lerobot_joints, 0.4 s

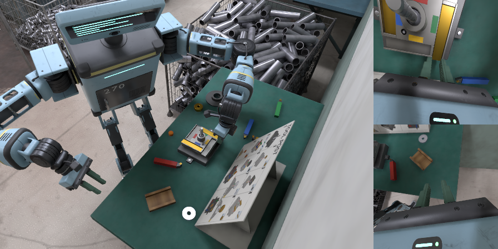R joints 100 73 -73 121 -93 54 2, 503 -259 150, 45 47 -76, 72 -70 0, 28. L joints 112 51 -95 101 -87 86 -104, 488 269 56, -11 -3 -99, -44 90 2, 20. Torso joints 426. Base. Camera 1042 -206 1003, -56 31 -76, 49 87 -1
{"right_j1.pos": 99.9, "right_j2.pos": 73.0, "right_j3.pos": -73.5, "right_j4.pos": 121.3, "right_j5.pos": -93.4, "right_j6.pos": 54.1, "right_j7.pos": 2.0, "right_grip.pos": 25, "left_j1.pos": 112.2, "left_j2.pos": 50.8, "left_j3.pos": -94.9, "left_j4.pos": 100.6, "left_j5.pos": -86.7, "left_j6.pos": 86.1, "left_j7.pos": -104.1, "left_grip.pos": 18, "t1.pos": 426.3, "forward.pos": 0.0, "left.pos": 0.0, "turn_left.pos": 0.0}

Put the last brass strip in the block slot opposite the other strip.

{"right_j1.pos": 99.9, "right_j2.pos": 73.0, "right_j3.pos": -73.5, "right_j4.pos": 121.3, "right_j5.pos": -93.4, "right_j6.pos": 54.1, "right_j7.pos": 2.0, "right_grip.pos": 25, "left_j1.pos": 113.7, "left_j2.pos": 50.7, "left_j3.pos": -95.2, "left_j4.pos": 103.3, "left_j5.pos": -89.8, "left_j6.pos": 86.9, "left_j7.pos": -101.5, "left_grip.pos": 0, "t1.pos": 426.4, "forward.pos": -0.2, "left.pos": 0.0, "turn_left.pos": 0.0}
